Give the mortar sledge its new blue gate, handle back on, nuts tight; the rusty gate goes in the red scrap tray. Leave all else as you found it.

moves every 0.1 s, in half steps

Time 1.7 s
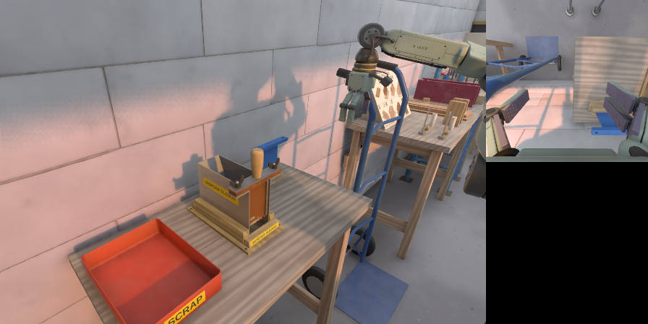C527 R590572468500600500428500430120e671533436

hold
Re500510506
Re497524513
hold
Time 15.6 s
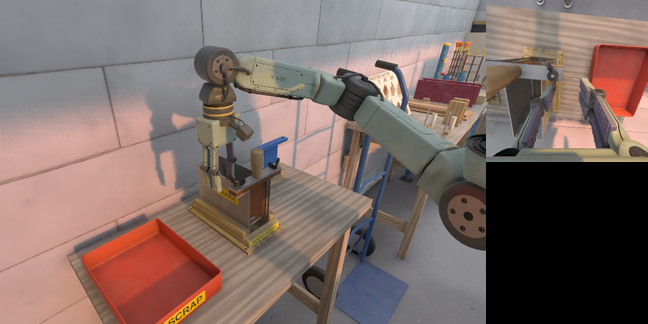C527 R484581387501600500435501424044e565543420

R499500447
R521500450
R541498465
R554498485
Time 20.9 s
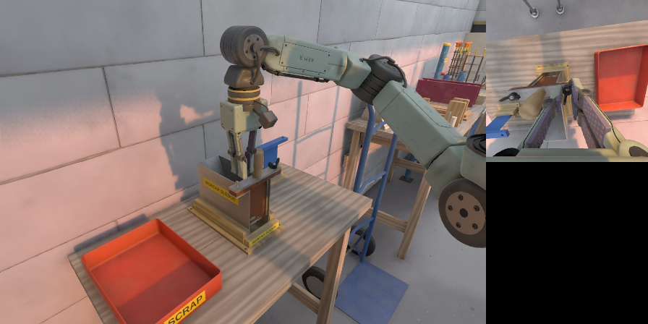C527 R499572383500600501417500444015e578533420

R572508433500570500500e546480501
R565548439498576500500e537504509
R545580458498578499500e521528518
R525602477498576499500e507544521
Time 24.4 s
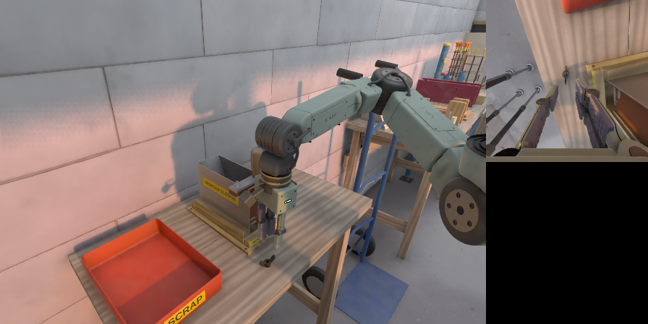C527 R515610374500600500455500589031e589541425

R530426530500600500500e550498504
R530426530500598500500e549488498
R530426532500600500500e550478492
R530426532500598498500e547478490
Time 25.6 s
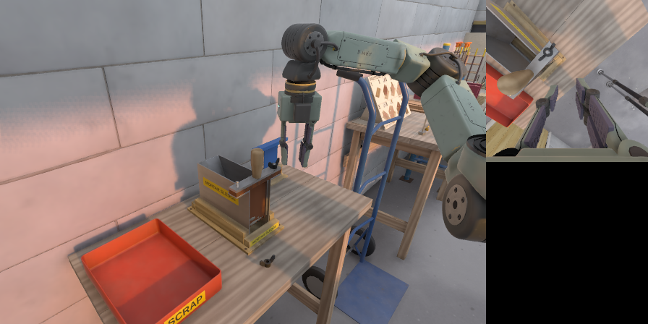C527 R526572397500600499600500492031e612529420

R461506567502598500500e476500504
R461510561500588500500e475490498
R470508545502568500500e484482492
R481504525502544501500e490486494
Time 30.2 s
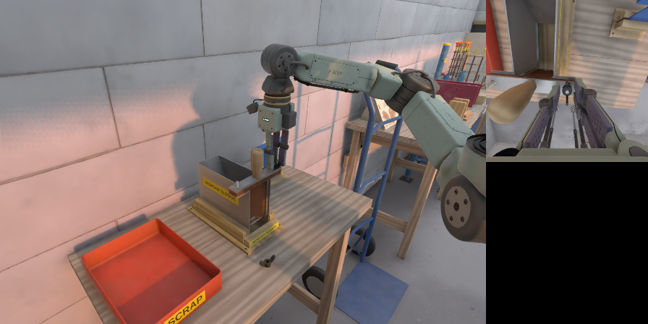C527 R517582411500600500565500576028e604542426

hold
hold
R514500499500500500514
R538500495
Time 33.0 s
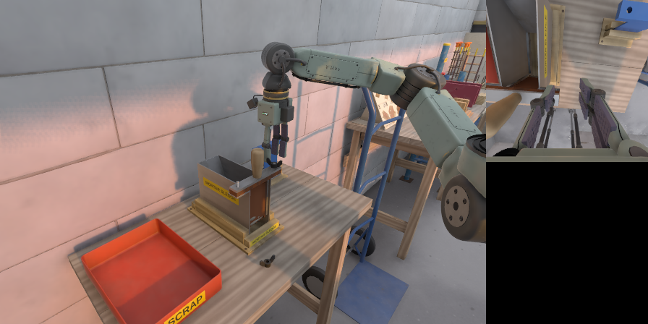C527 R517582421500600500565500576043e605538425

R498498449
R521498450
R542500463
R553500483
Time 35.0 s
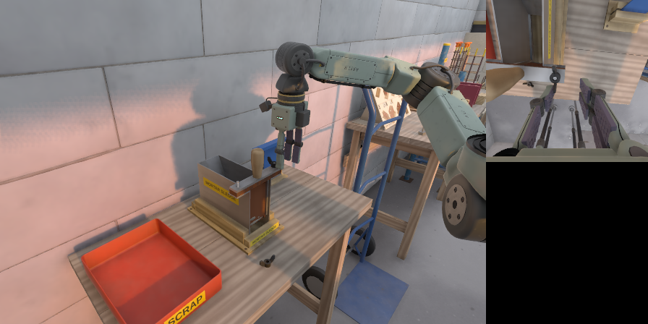C527 R526581412500600501565500576044e614538423

R514500548
R490500552
R467500543
R451500526
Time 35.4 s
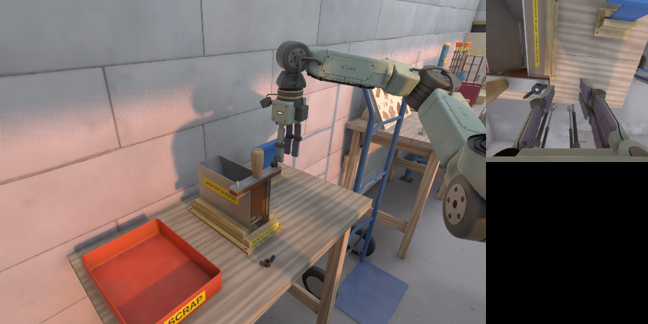C527 R525581422500600500565500576044e613540424

R447500501
R453500477
R472500460
R491500449
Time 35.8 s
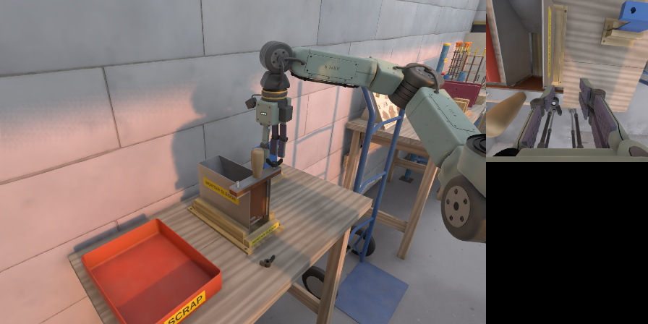C527 R516581419500600500565500576044e605538425

R515500451
R536500460e535506500
R549500480
R552500504
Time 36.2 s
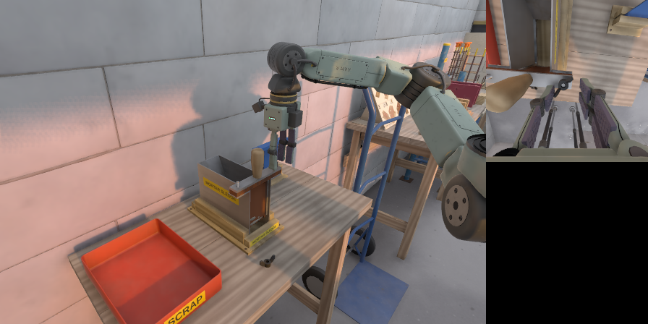C527 R522581411500600501565500576044e610538424

R544500526
R527500545
R502500551
R479500550
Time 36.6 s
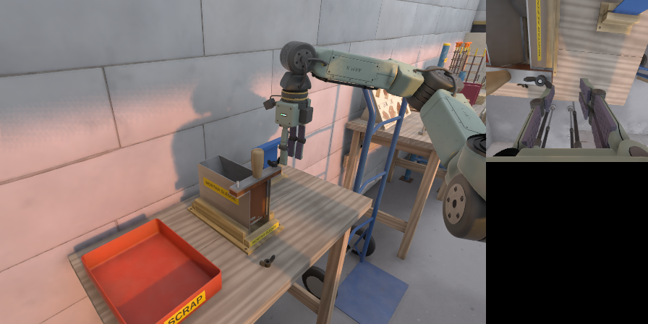C527 R528581418500600500565500576044e616540424

R461500534
R450500514
R449500492
R457500469
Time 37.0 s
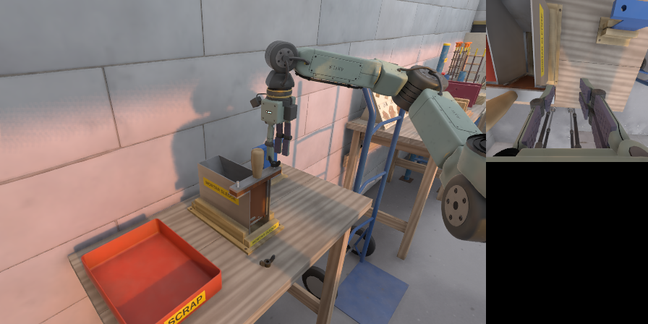C527 R519581422500600500565500576044e607540425

R478500454
R504500448
R524500457
R541500473
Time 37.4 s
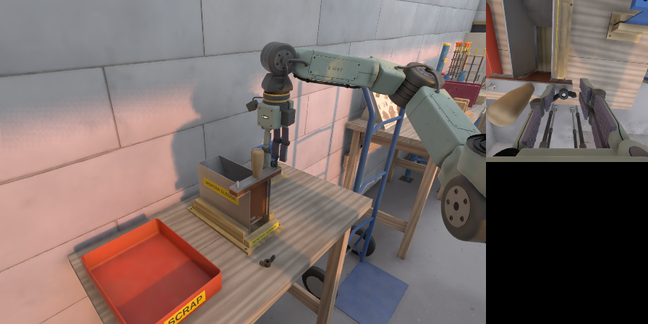C527 R518581413500600501565499576044e606538424

R540500488
R524500496
hold
hold
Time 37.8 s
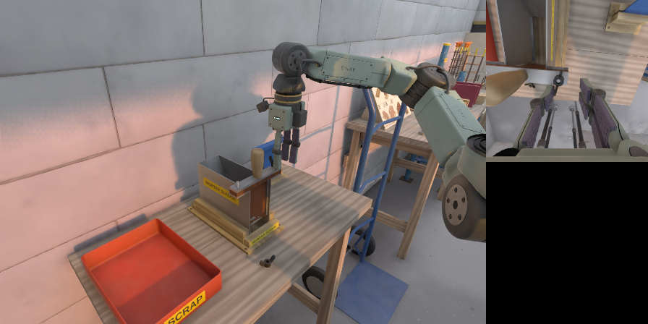C527 R524581411500600501565500576044e611538424

hold
hold
R478500501500500500490
R459500502500500500464
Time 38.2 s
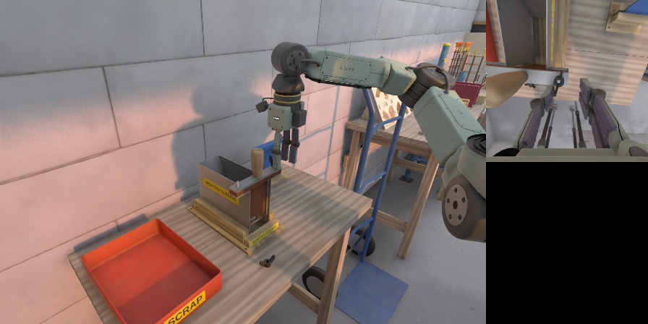C527 R522581411500600500565500576043e610538424

R465500500
hold
hold
hold
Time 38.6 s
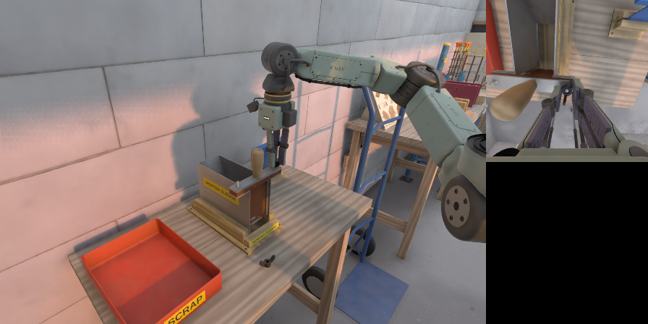C527 R518581411500600500565500576016e605538424

hold
hold
hold
hold
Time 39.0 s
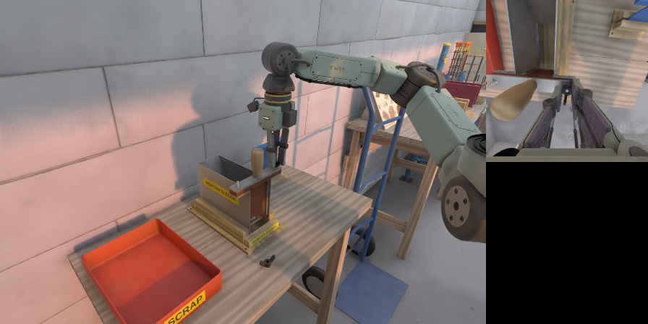C527 R518581411500600500565500576015e605538424

R500496500
R500494500
R498494500
hold
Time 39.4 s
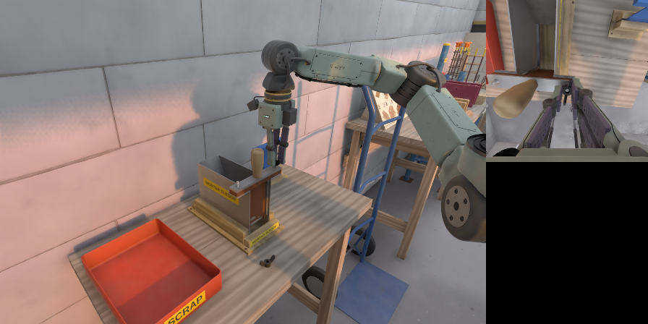C527 R518580411500600500565500576015e605537424

hold
hold
R500486502500498500500
R503472497500492500500
R518460481500472500500
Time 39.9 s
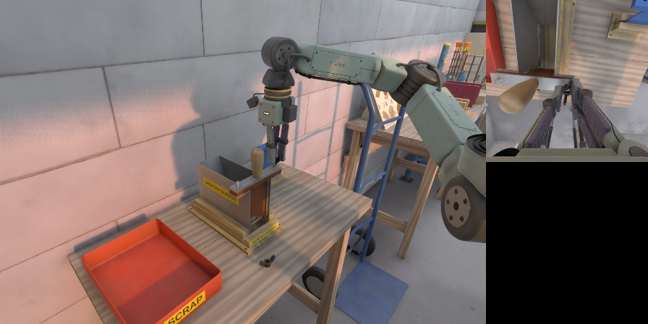C527 R518577411500600500563500577015e605536424

R537460460500452500500
R556480441500442500500e532520504
R567508428500438500500e539532507
R560548434498432499500e542526502
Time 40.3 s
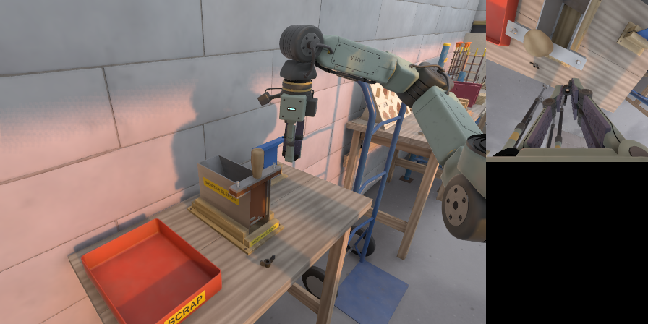C527 R528573400499600501529499596015e611539424

R544580452497428497500e536534505
R524602473498432499500e528532503
R510614489498436500500e519548510
R503614497500440500500
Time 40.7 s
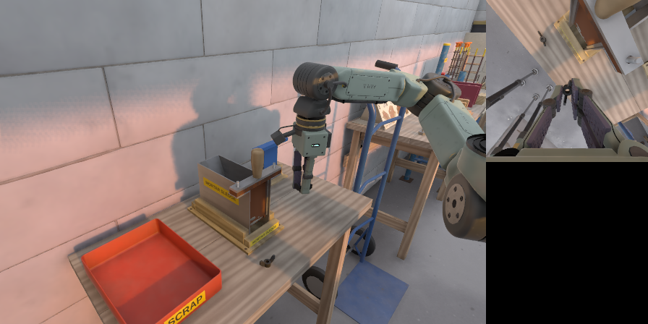C527 R534593394500600500481500598015e617546425

R500612500500442500500
R500614500500442500500
R500610500500444502500
R500596498500452502500
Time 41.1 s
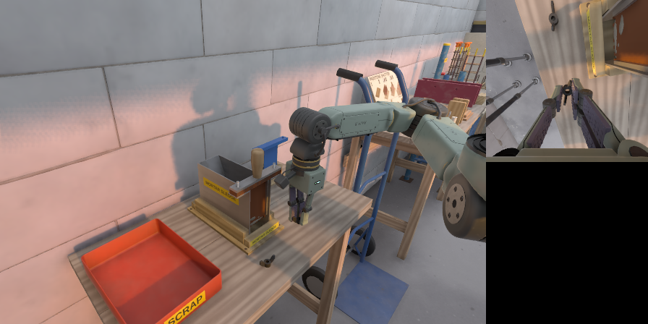C527 R534616393500600499443501582015e617562428

R500574500500462500500
R500544500500480500500
R500524500
R502510500
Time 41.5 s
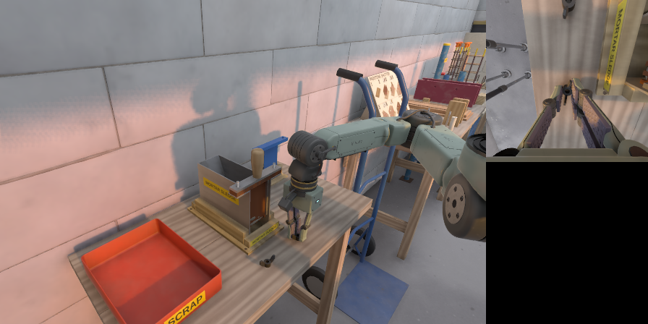C527 R534628393500600499429501571015e617568429

R500504500
R500502500500500500500
hold
hold
R500502500500500500513
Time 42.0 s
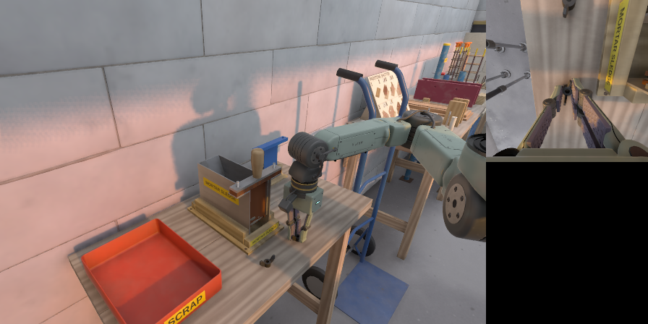C527 R534628393500600500429500571015e618568428

hold
hold
hold
hold
hold
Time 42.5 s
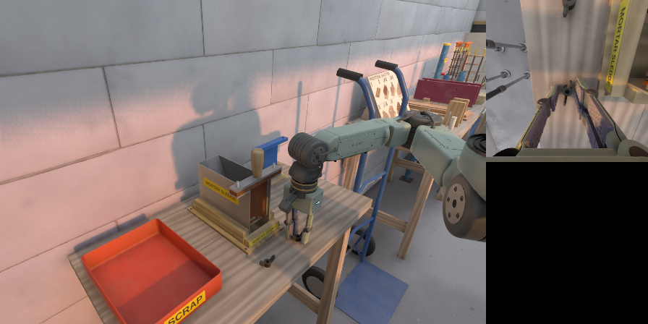C527 R534628393500600500429500571028e618568428

R500490500500500500516
R500472500
R500444500
R498416499
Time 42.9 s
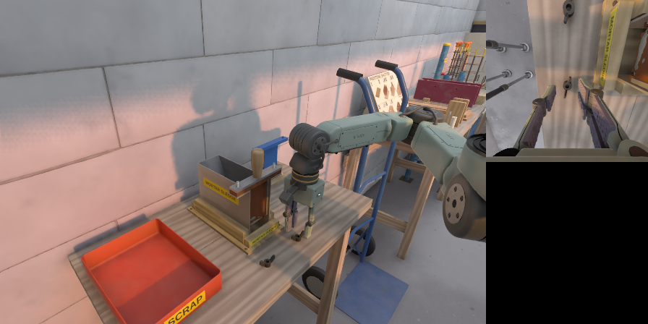C527 R534620393500600500429500571043e618565428

R495396495
R492390492
R489392490
R489390490e484414483
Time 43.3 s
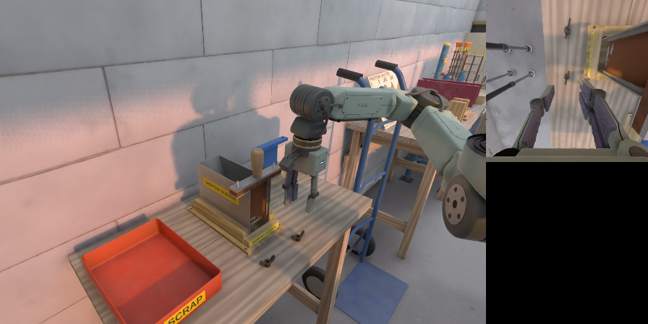C527 R532597392500600500429500571044e615553428

R489388488e486410479
R489392488e483428482
R487390489
R484390492
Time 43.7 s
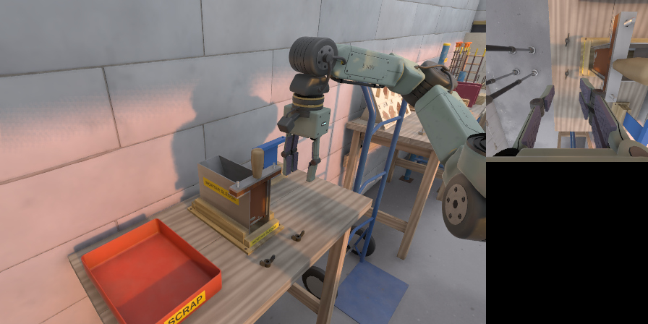C527 R530575389500600500429500571044e612537424

R469402501
R445420518
R422452534
R408486543
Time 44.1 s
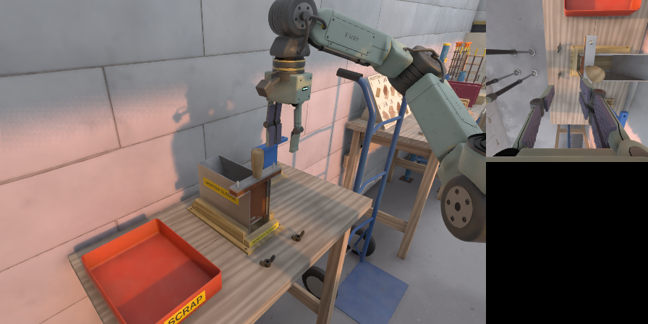C527 R518560394500600499429501571044e601529421

R419506540
R442510531
R465506519
R482504511
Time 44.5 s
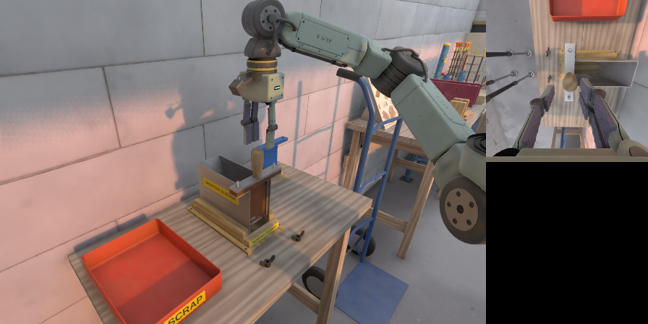C527 R507562399500600499429501571044e590529421

R491502506
R495502503
hold
hold
hold
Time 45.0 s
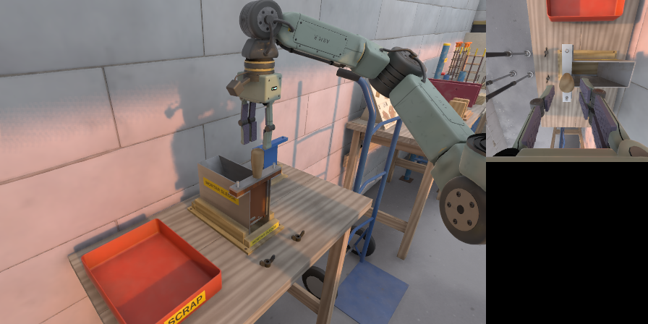C527 R506562400500600500429500571044e589529421

R500512500
R500524500
R500538500
R498544500
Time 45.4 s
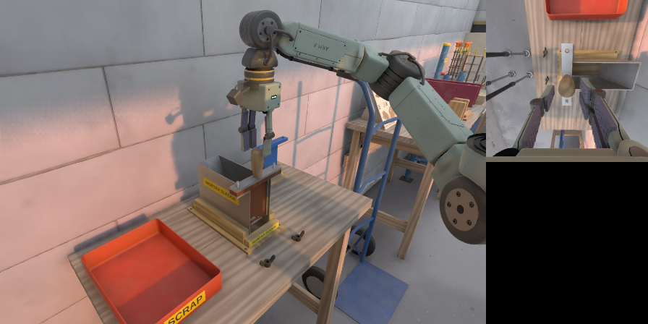C527 R506568400500600500429500571044e590531422

R500542502
R500532502
R500522500
R500512500
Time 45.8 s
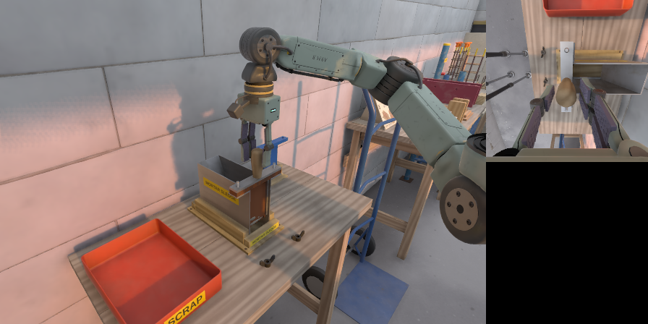C527 R506574400500600500429500571044e590534423

R500506500
hold
R500500500500500500476
hold
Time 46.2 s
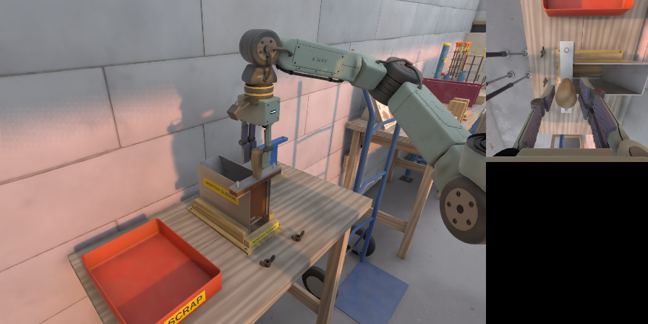C527 R506574400500600500429500571040e590535423

hold
hold
hold
hold
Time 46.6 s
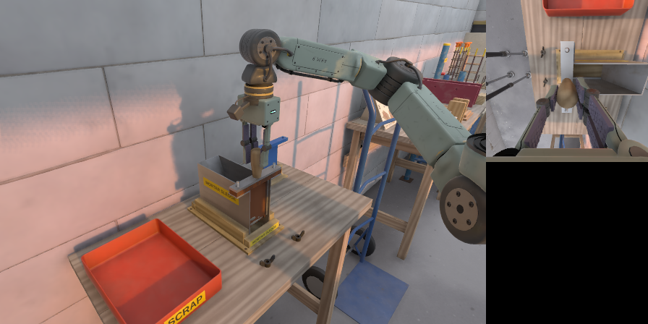C527 R506574400500600500429500571030e590535423

hold
hold
R500488500
R500476498
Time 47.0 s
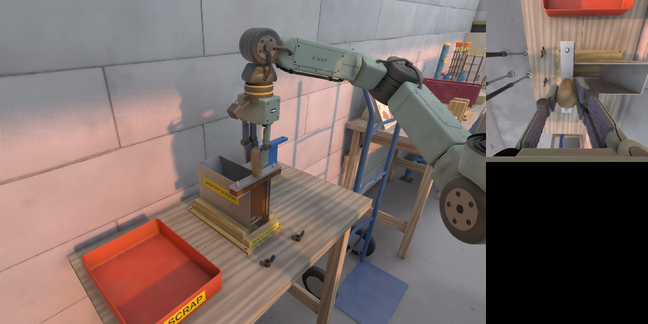C527 R506573400500600500429500571030e590535423

R500460498
R502450501
R512454505
R525466510
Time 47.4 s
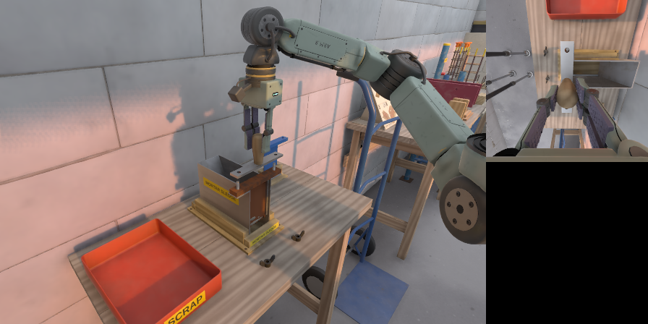C527 R507564400500600500429500571030e590531421

R555484523
R585496535
R601504541
R605506542
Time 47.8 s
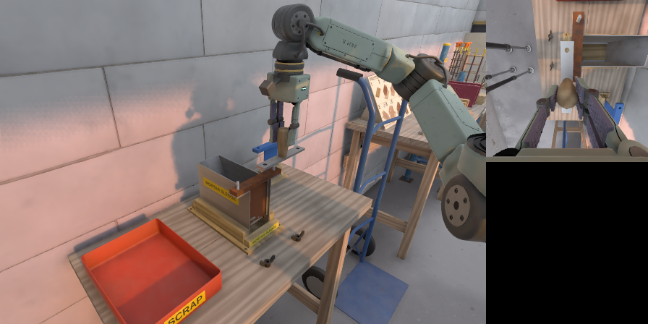C527 R525564408499600500429500571030e606533423

R599518542e604514487
R595532543e608508478
R579556538e590524482
R564576536e580528482
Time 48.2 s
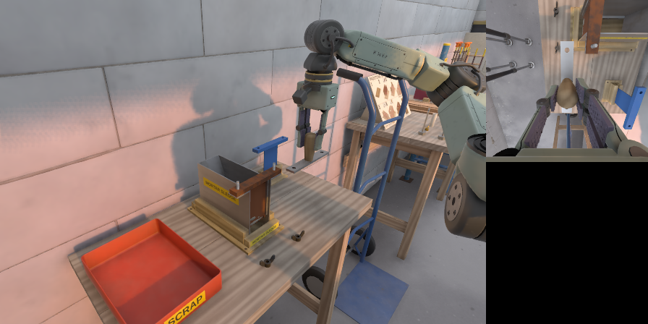C527 R543573416500600500429500571030e627537420

R545594530e564524482
R531600525e547530490
R523602519
R521604519
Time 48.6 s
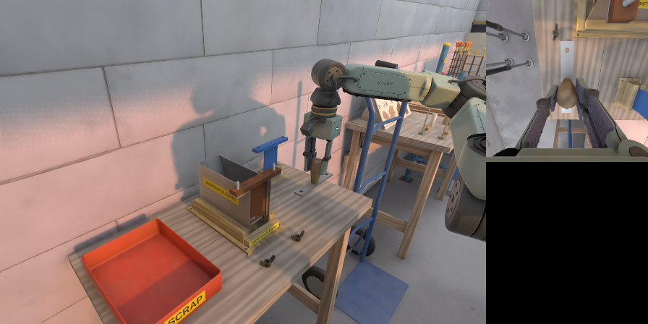C527 R549594421500600500429500571030e638545418

R519606520
R516600517
R511586510
R505564503
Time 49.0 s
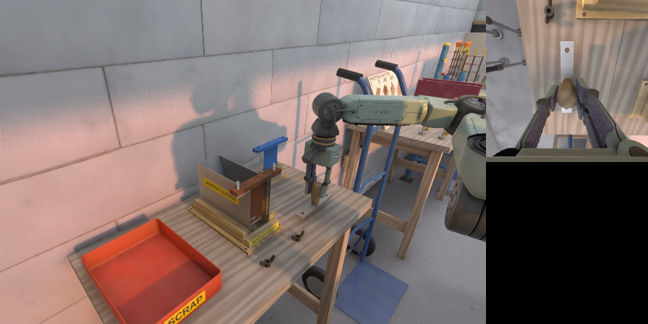C527 R552614424500600500429500571030e642556418

R500540502
R500520500
R500508500
R500504500
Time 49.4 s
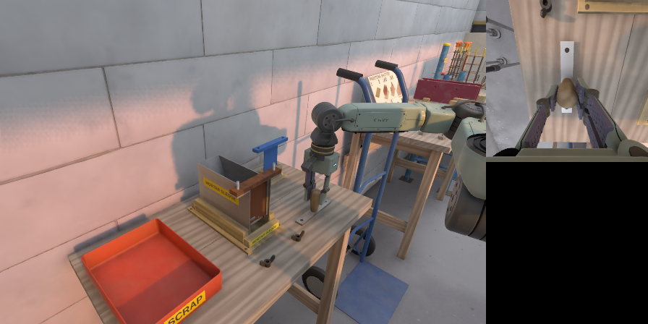C527 R552619424500600500429500571030e643559418

hold
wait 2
R500502500500500500514
hold
R500502500
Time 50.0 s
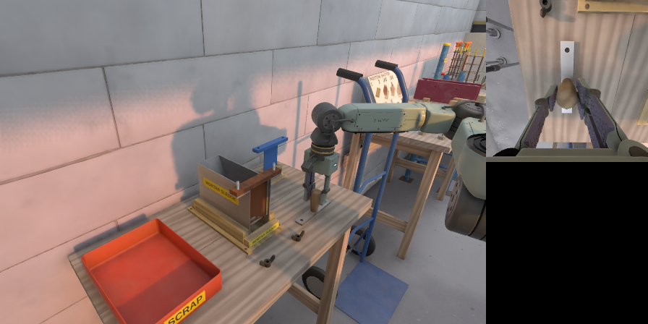C527 R552619424500600500429500571036e643559418

hold
hold
hold
R500490500
R500472500
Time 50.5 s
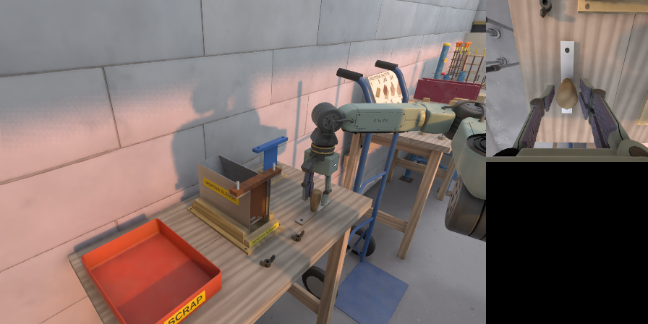C527 R552618424500600500429500571044e643559418

R500444500500500500497
R498416499
R493398496
R486392493
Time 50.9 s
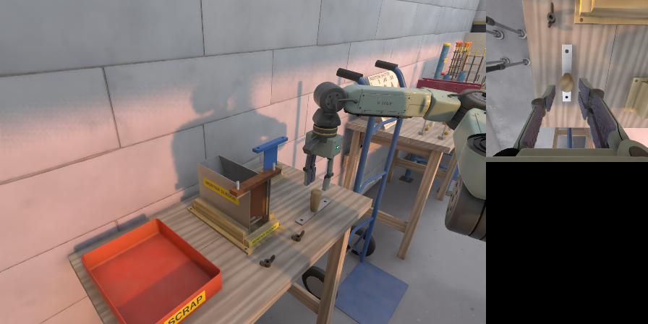C527 R552603424500600500429500571041e642551417

R479392489
R474392486
R461402483
R443418477
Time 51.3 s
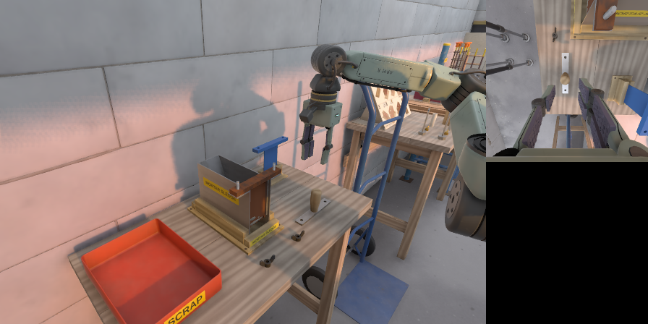C527 R546581421500600500429500571041e634539417

R421442472
R407472467
R398494461
R399506459
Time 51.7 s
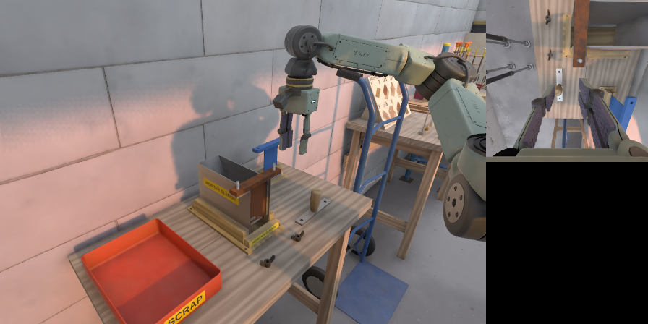C527 R528573414500600500429501571041e616532420

R402512452
R410522444e406508511
R429524445e419526514
R453522458e445524510
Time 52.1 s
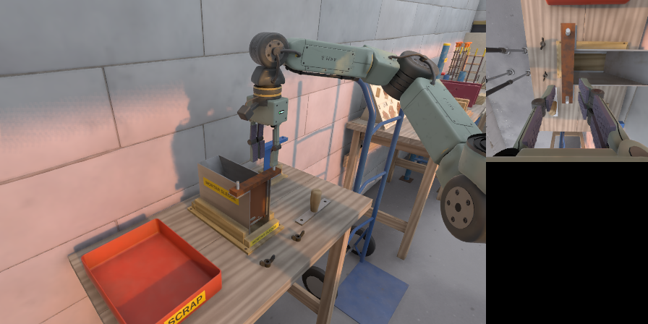C527 R510576403501600500429501571041e596532423

R476512477
R489506488
R495502495
R497502497
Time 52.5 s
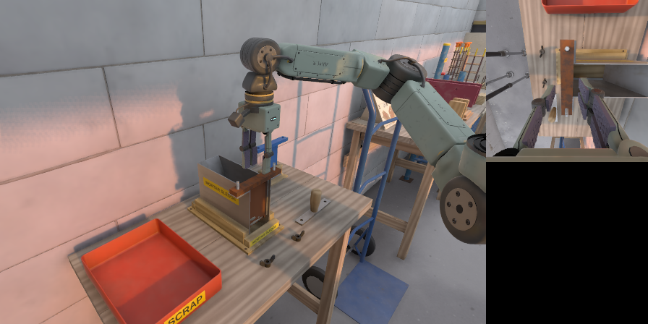C527 R506578400500600500429500571041e592533423

R498502499
hold
hold
hold
R500510500
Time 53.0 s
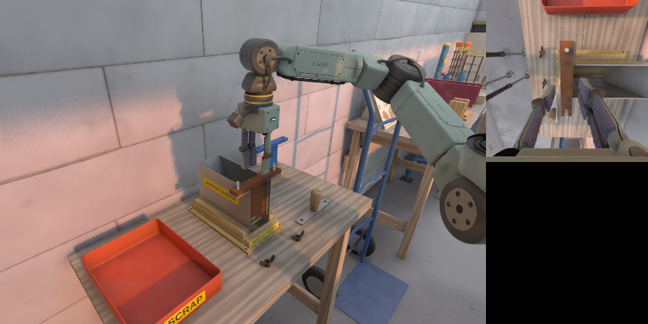C527 R506579400500600500429500571041e592534423

R500520500
R500530500
R500534500
R500532500
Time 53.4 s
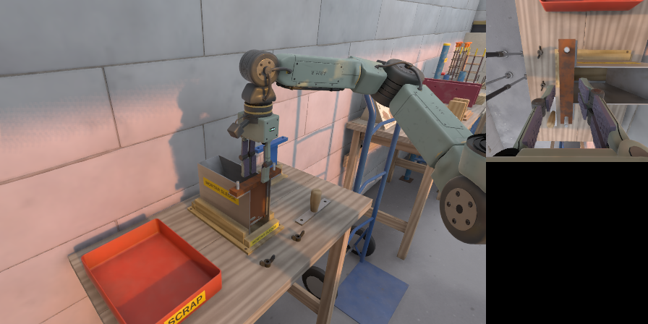C527 R506585400500600500429500571041e592536424

R500528500
R500520500
R500510500
R500504500
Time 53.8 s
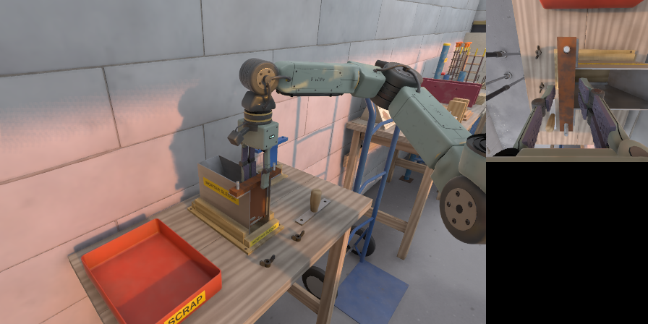C527 R506588400500600500429500571041e592538425

hold
R500500500500500500474
hold
hold
